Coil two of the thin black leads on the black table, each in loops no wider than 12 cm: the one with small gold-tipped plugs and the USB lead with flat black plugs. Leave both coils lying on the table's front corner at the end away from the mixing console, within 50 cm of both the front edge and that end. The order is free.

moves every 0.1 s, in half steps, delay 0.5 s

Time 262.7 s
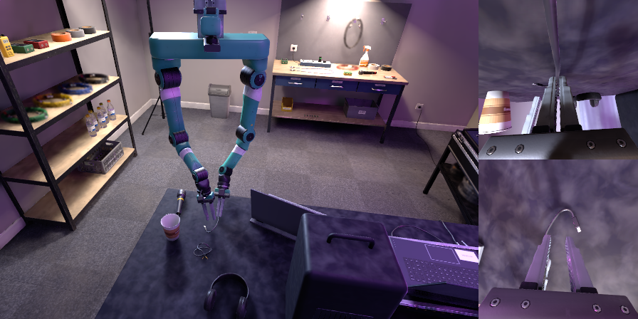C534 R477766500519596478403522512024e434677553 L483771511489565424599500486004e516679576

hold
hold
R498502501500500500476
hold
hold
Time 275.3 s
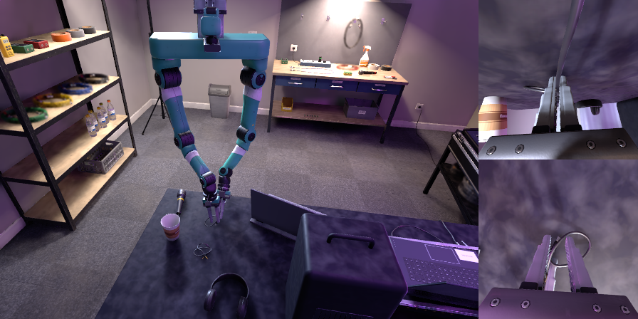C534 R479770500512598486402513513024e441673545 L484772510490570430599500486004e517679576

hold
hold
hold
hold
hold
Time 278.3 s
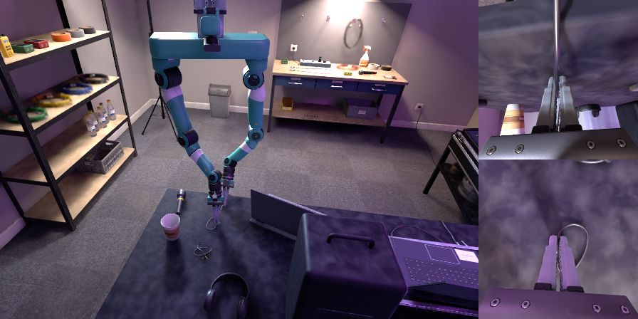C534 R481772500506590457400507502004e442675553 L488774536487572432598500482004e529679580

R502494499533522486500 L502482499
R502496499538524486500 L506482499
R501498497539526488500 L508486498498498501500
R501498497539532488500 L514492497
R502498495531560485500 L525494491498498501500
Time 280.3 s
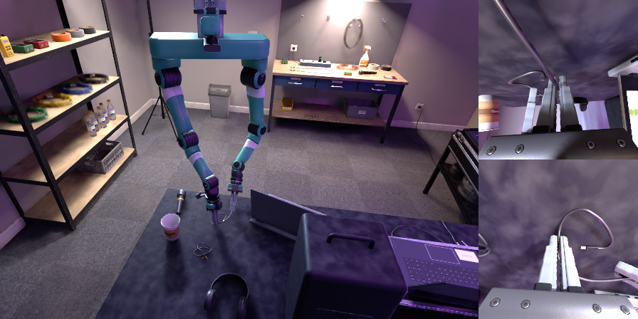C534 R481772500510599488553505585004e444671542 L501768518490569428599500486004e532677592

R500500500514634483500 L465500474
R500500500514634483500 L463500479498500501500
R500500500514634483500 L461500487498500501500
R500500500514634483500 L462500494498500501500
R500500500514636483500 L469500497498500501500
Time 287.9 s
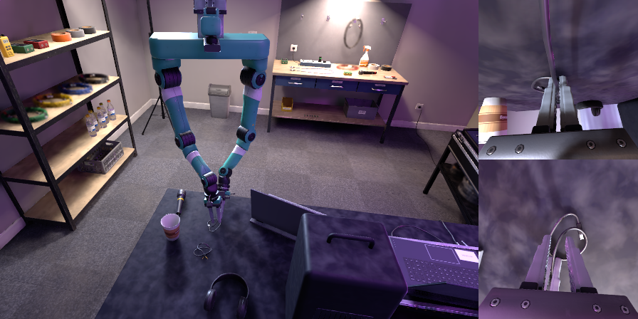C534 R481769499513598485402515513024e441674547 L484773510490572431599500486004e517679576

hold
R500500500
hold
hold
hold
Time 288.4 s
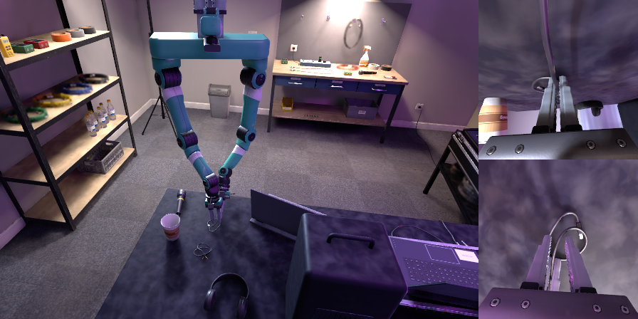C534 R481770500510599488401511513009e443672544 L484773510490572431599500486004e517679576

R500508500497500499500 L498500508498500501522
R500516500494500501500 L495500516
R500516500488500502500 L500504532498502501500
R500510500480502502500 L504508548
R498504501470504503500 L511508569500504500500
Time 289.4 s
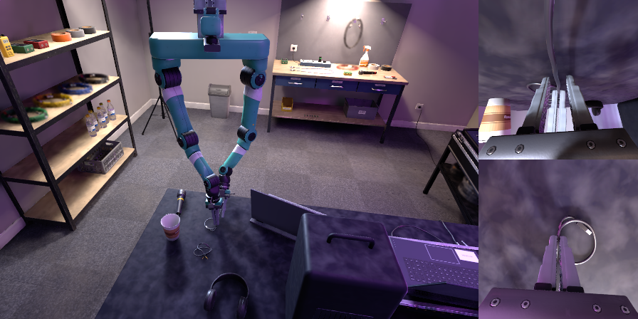C534 R481772499509598480402512513004e443673547 L484773515489571430599500485026e519679579

L509502525
hold
hold
L499502503502500499474
hold
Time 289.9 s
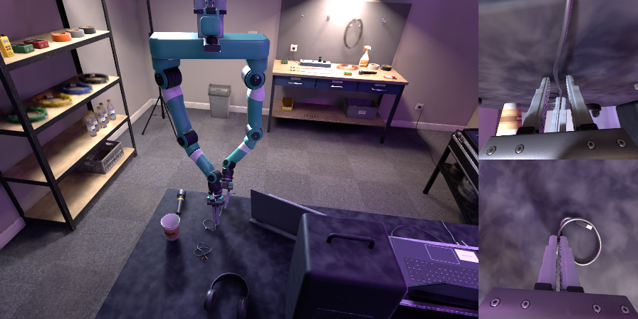C534 R481772500506591459402512513004e442675553 L487774532488572431598500483026e528679581

hold
L501502502
R500500500
hold
R500500500502502499500 L502500499
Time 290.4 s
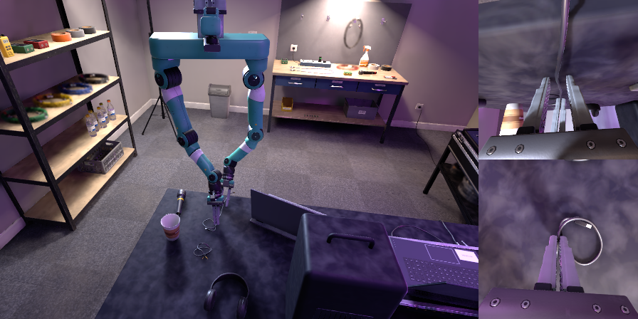C534 R481772499506590457402512513004e442675554 L488774535487571431598500482026e529679580

R500498500512508493500 L506494499
R502496499524516489500 L510486497
R502496499533522486500 L510482497
R502496499538524486500 L510484497
R500498500541526487500 L511490496
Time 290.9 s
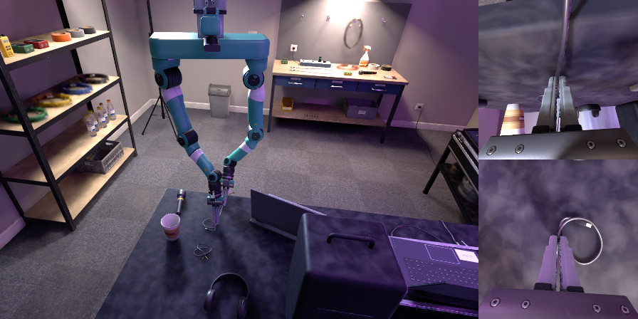C534 R481772500506590457402512513004e442675554 L488774536487572432598500482004e529679580

R499500498539532488500 L513494495498498501500
R501500497531564485500 L524494486
R502498499524598485500 L538494477498498501500
R500500500518626483500 L544492469498498501500
R499500503515636482500 L543490462497496502500
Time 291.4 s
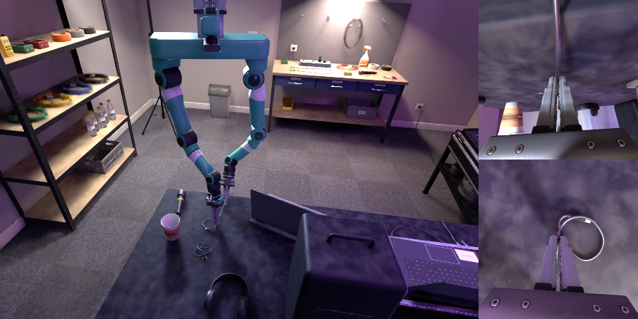C534 R481772500508596474405516528004e442674548 L489771535488572432598500482004e534678581

R498500501515640482500 L537492455
R500500500515642482500 L531494449496496500500
R500500500515642482500 L523496446
R500500500515642482500 L515498444496498500500
R500500500515642482500 L506498442
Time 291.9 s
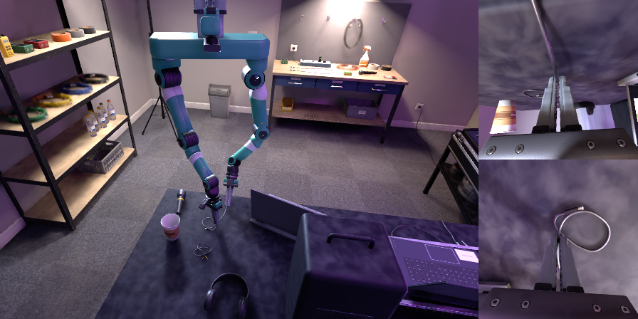C534 R481771499510599488432516572004e444671542 L495770532488571431599500483004e537677584

R500500500515642482500 L500500443497498499500
R500500500515642482500 L491498443497498499500
R500500500515642482500 L484500450497500499500
R500500500515642482500 L477500454497500499500
R500500500515642482500 L470500457497500502500
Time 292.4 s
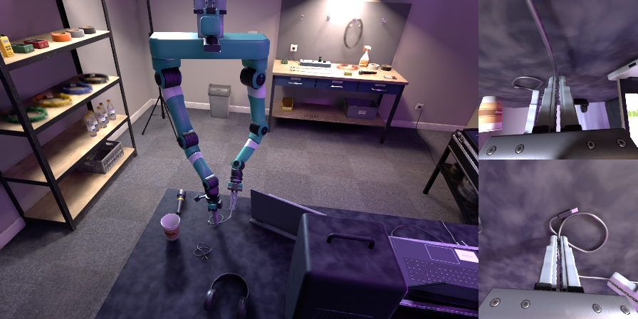C534 R481771499511599488527509596004e444671542 L501769522489570429599501485004e533677592

R500500500515642482500 L465500467
R500500500515642482500 L461500476498500501500
R500500500515642482500 L461500483497500499500
R500500500515642482500 L459500488
R500500500515642482500 L466500496498500501500
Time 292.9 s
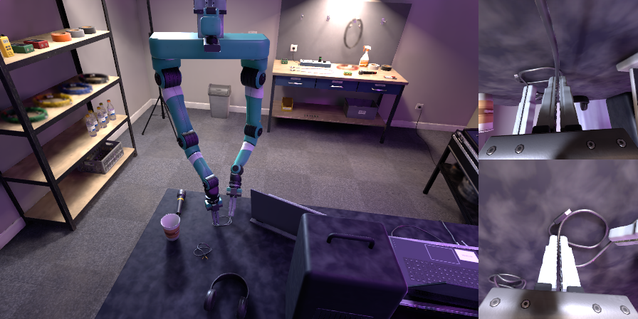C534 R481771500510599488596493527004e444671542 L499769510490568428599500486004e526679587

R500500500515642482500 L473500501497500502500
R502500499514642483500 L482500508
R500500500514642483500 L488500511
R500500500514642483500 L494502515497500499500
R500500500514636483500 L503502517497500499500
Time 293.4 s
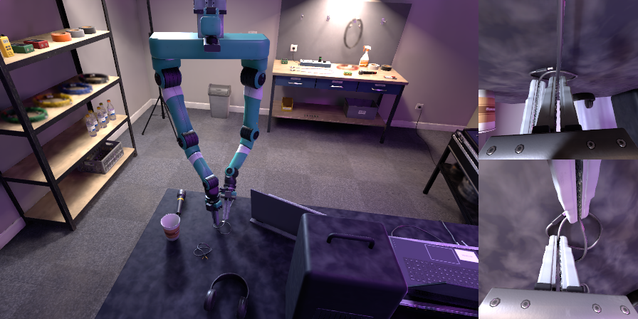C534 R481772500510599488572484432004e444671542 L491769505490567426599500486004e521679580

R500500500509598488500 L505502513
R500500500505554493500
hold
hold
hold
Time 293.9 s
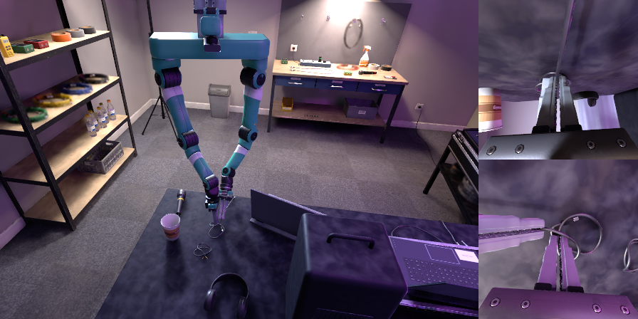C534 R481772500510599488477490403004e444671542 L487769506489565425599500486004e519679578

hold
hold
hold
R499500498497454506500
R499500498491410512500
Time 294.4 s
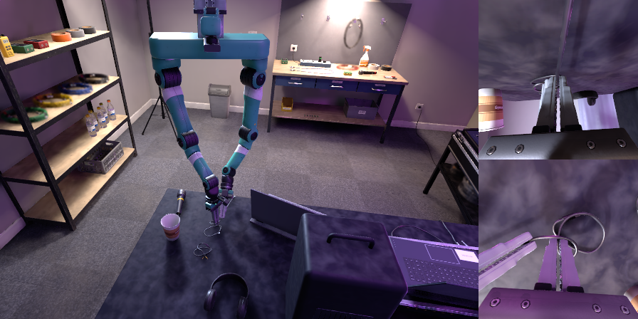C534 R481772500510599488438497421004e444671542 L488769508489564424599500486004e520679579

R499500498488376516500
R500500500486368517500 L498500501
R492500502489390513500 L489504501
R483502503491418509510 L480508502
R474504503494440506509 L474512503
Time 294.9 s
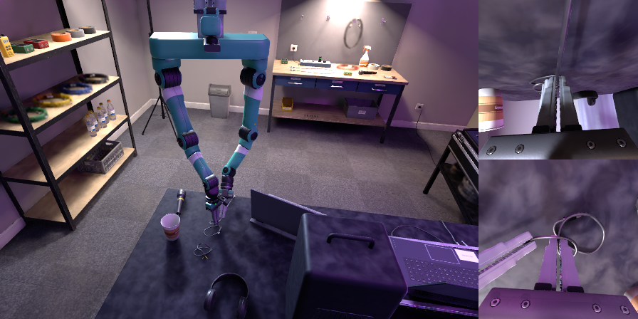C534 R481772500510599488448495415004e444671542 L488769508489564424599500486004e520679579

R471506505494450506512 L472512504503500501500
R471500505492466502500 L481508503504500500500
R466494505492482498500
R462480505485494490500 L497502502
R460466506480498484500
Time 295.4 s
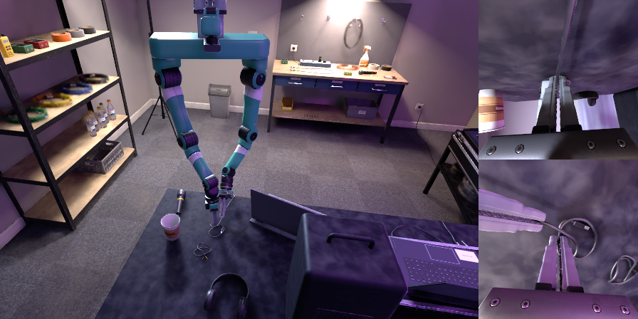C534 R479772500510599488524486404004e442672543 L486770508489564424599500486004e517679576

R461452508476500481500
R467446507477494483500
R480458504475462496500
R489476501473424513500
R497492499470396528500
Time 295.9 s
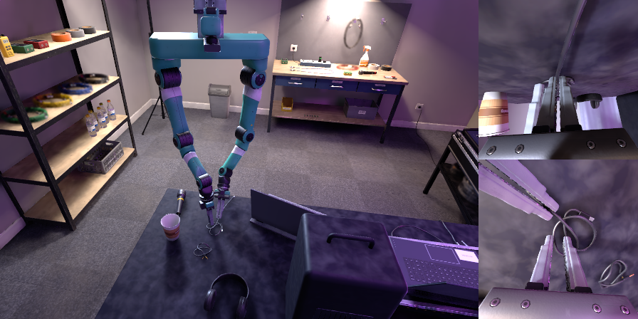C534 R473771500513598485541481411016e436676550 L483771509489566426599500486004e515679575

R499498498469384535508
R500500500468380538500
R500500500468378538500
R500500500468378538500
R500500500469378535500
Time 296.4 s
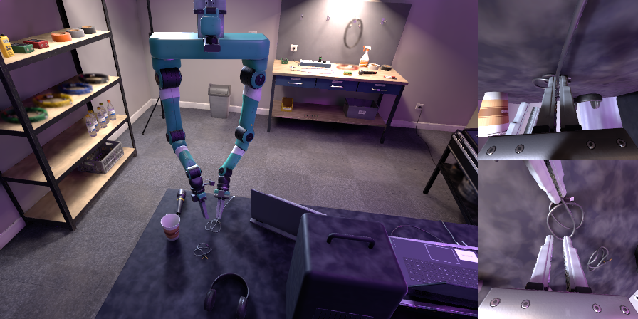C534 R467762502524593472561463430016e424679566 L483771509489566426599500486004e514679575

R500500500469378535500
R500500500468378538500
R500500500468380538500
R500500500468380538500
R500500500468378536500
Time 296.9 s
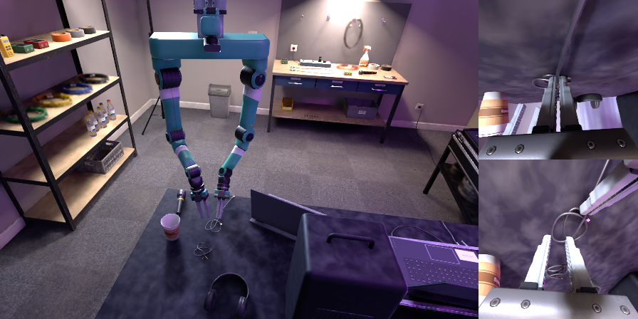C534 R467762502524593472597475501024e424679566 L483771509489566425599500486004e514679575

R500500500468378536500 L501500502
R500500500468378538500
R500500500468378538500 L502498503
R502500499468378538500 L503498505502500499500
R500500500469378535500 L501498506
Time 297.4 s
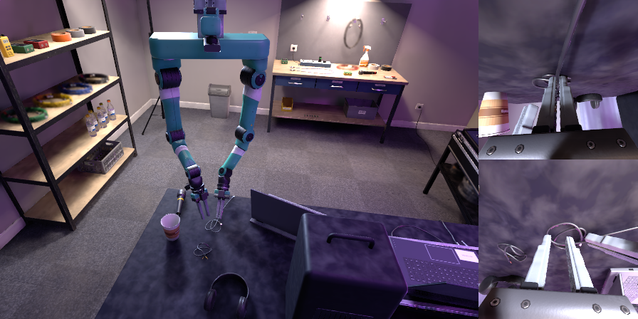C534 R467762502524593472562508578024e424679566 L483771509489566425599500486004e514679575

R500500500469380535500 L501498506
R500500500468380536500
R500500500468378538500
R500500500469384535500 L501500502
R500500500478416526500
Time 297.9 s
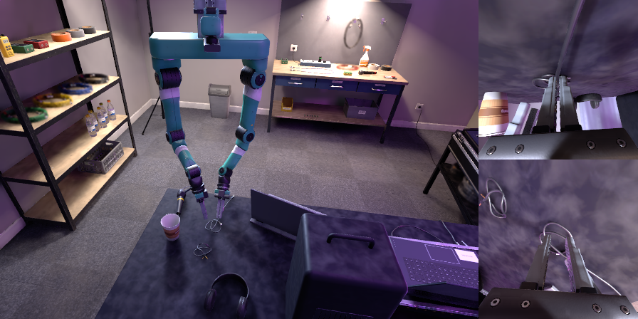C534 R467762502524593472467535588024e424679566 L483771509490566426599500486004e516679576

hold
hold
hold
hold
hold
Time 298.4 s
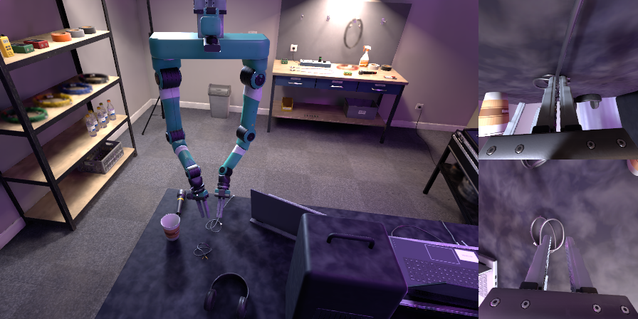C534 R467762501524593472408531522024e424679566 L483771510490566426599500486004e516679576

R531502494
R559506490503500501500
R576512488507500505500
R569520489512500509500
R547532494521500518500 L500500500503500501500
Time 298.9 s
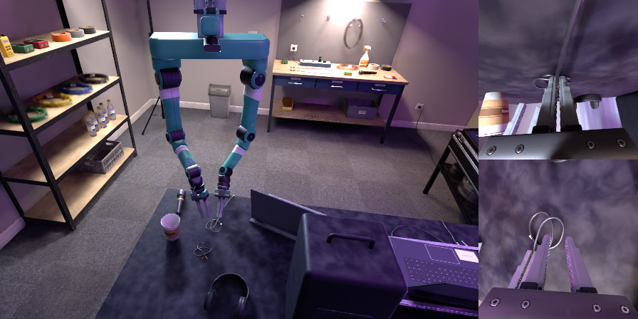C534 R467762502524593472404528510024e424679566 L483771510490566426599500486004e516679577

R528538496527500524500
R512534498523500521500
R504526500516500512500
hold
hold
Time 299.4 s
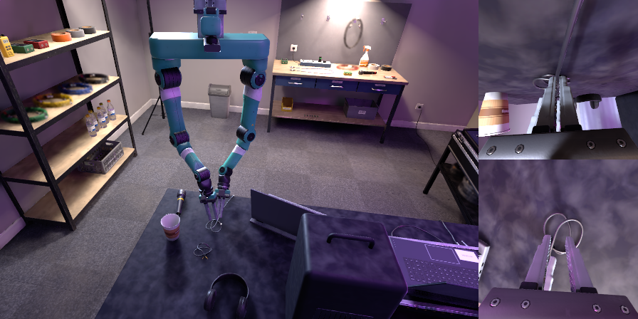C534 R478765500521595476404524511024e430678558 L483771510490566426599500486004e516679576

R498502501
R498500501500500500476
hold
R500500500
hold
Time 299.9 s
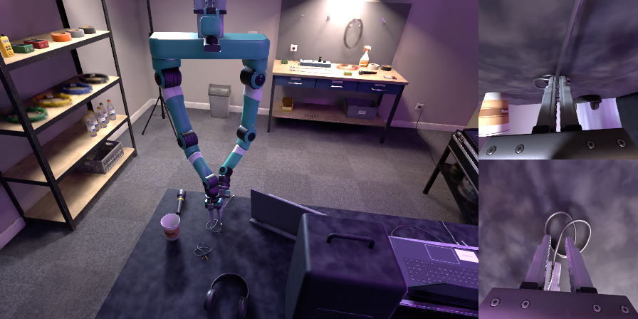C534 R481771500511599488402512513024e444672543 L483771510490567427599500486004e517679577

hold
hold
hold
hold
R500504500498500501500 L501508506504500500522
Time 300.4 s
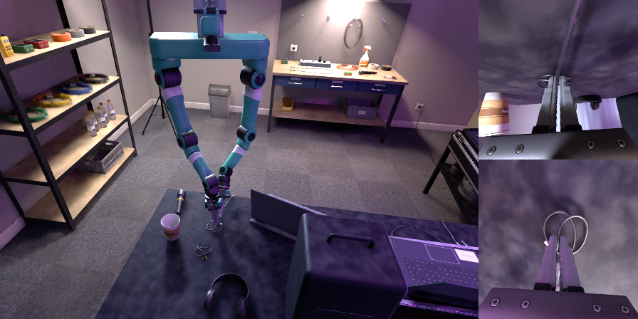C534 R481771500511599488402512513004e444672543 L483771510490567427599500486004e517679577

R500508500494498501500 L503514514511502499500
R502506499488496502500 L507518528
R500504500481494503500 L509514541506504499500
R500502500478494505500 L510510551502504499500
R500500500475494505500 L512506555502506499500
R501500502475494505500 L512502555
R501500502473494506500 L510500556504506500500
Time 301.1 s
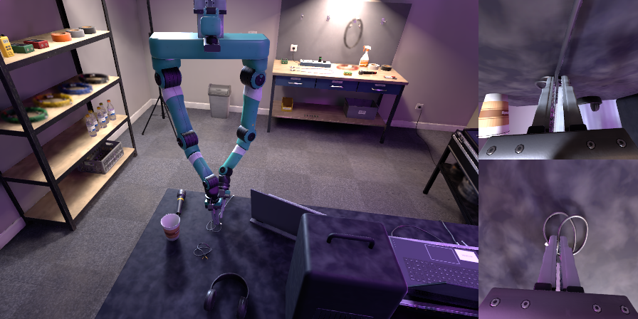C534 R481772499510599486402512512004e444672544 L484772511490570429599500486025e518679577

R501500502472492507500 L510502568504506500500
R500500500472492507500 L511502574503506501500
R500500500478492505500 L508502564500506500500
L507502546
hold
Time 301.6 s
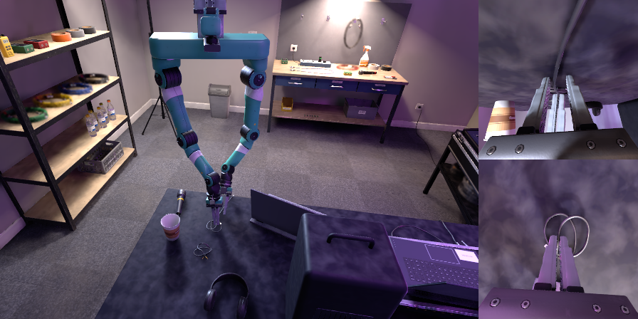C534 R481772499508595471401510506004e442674550 L486774522488571431598500483026e524679581

hold
hold
L502502503502500499474
hold
hold
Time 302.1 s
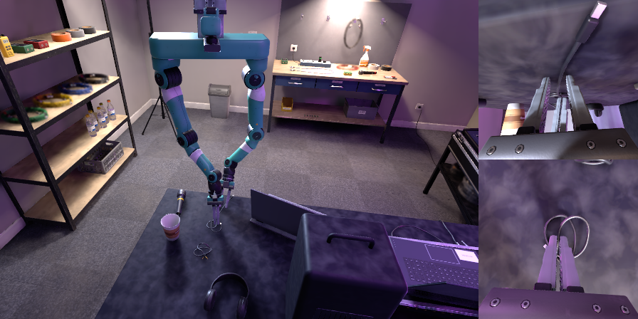C534 R481772500506590457400507500004e441675554 L487774534485571432598500479026e530679581

hold
hold
hold
R500500500503502501500 L502500499
R500498500513508495500 L500494500
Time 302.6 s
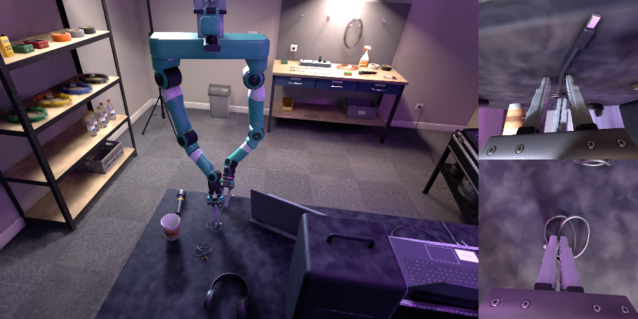C534 R481772500506590457400507500004e441675554 L488774535485572432598500479014e530679581

R500496500525516491500 L500486500
R500496500534522488500 L500480500
R502498499538524486500 L503478498
R502500499541526487500 L508482498498498501500
R502500499539532488500 L511486496
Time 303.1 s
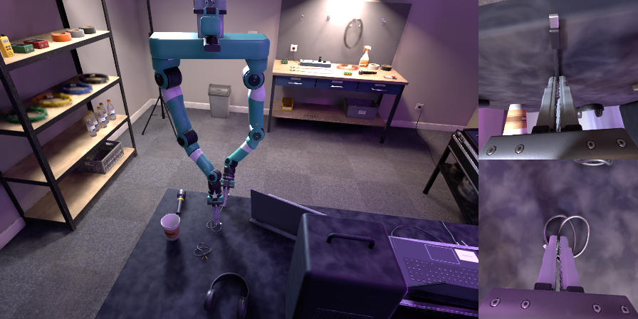C534 R481772500506590457400507500004e441675554 L488774535485572432598500479004e530679581

R500498500531560485500 L525490491498496501500
R500498500523592483500 L537492484498496501500
R499500503518618483500 L544492476498496501500
R499500503516630484500 L544492469497494502500
R500500500515634485500 L539492460496494500500
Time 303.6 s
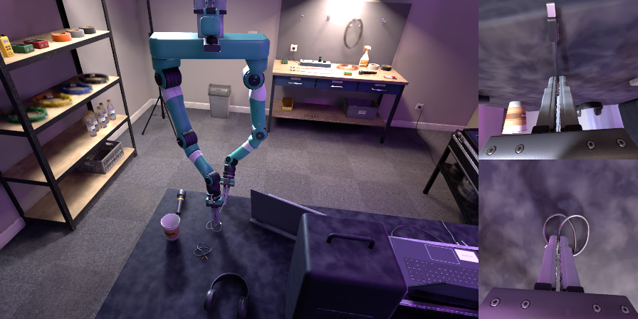C534 R481771500509597477402513517004e442674548 L488770535486572432598500479004e534678581

R500500500514634483500 L535492456496494500500
R500500500514634483500 L527494450
R500500500514634483500 L522496449497496499500
R500500500514636483500 L514498447497496499500
R500500500515636485500 L507498443496498500500
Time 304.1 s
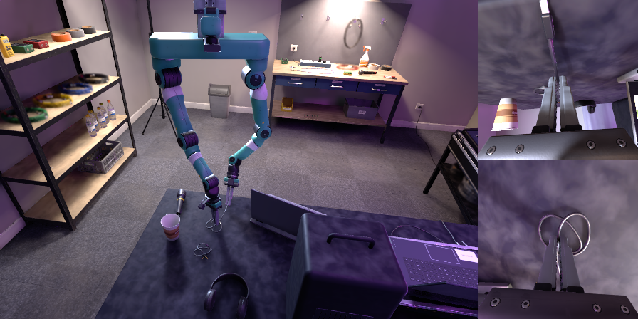C534 R481771500510599488442516580004e444671542 L496768531487571431598500483004e539677586

R500500500514636483500 L500498443
R500500500514634483500 L495500446
R500500500514634483500 L486500450498500501500
R500500500515634482500 L479500454
R500500500515636482500 L471500461497500499500
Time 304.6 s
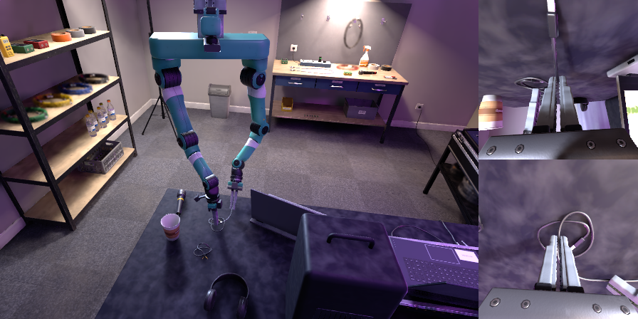C534 R481771500510599488534508594004e444671543 L501767520490569429599500485004e532677592

R500500500514636483500 L468500467497498499500
R500500500514636483500 L465500474
R500500500514634483500 L463500479498500501500
R500500500514634483500 L460500486497500502500
R500500500514634483500 L461500492
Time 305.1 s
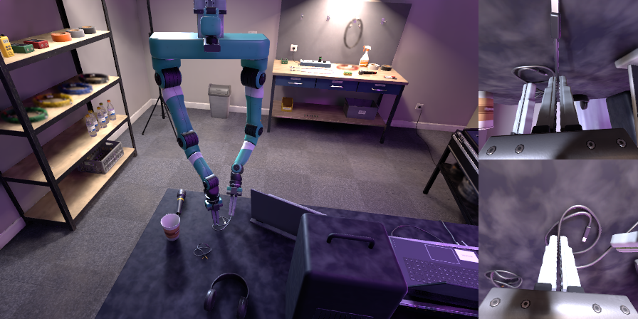C534 R481771500510599488594495534004e444671543 L499767510489568428599500485004e527678589

R500500500514636483500 L469500497
R500500500514636483500 L479500503498502501500
R502500499514636483500 L486500508
R502500499514634483500 L491502512498500501500
R500500500514634483500 L497502515498500501500
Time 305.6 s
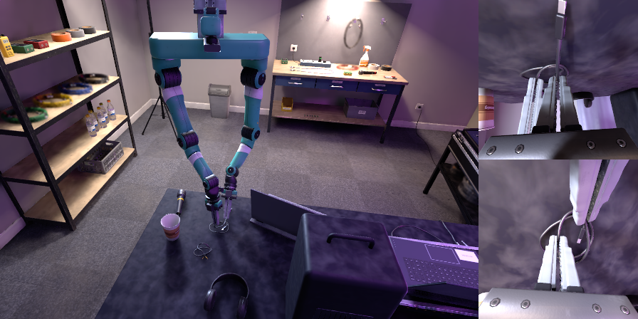C534 R481771500510599488579485441004e444671543 L492767505490567426599500486004e522679581

R500500500514628483500 L503502517497500499500
R500500500509592488500
R500500500505552493500
hold
R500500500500506500500
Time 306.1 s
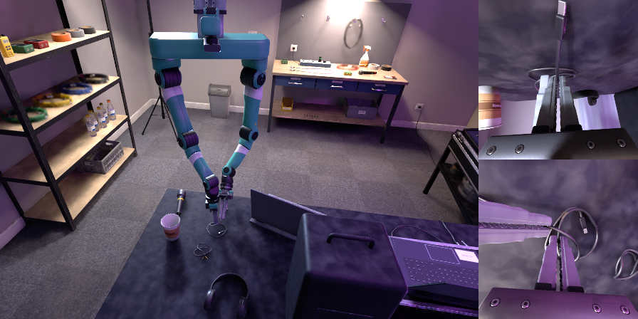C534 R481771500510599488485490402004e445671542 L487767506489565425599500486004e520679579

R500500500
hold
hold
hold
hold
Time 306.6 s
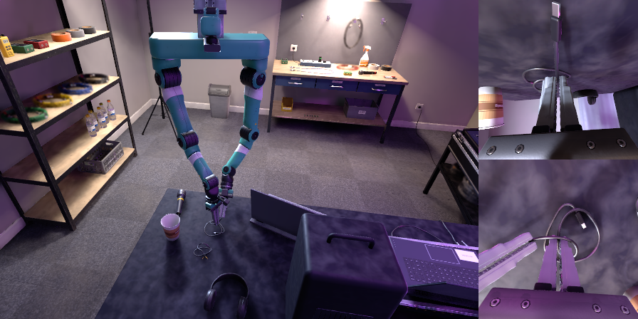C534 R481771500511599488439497421004e444671542 L488768507489564424599500486004e521679580

hold
hold
hold
hold
hold
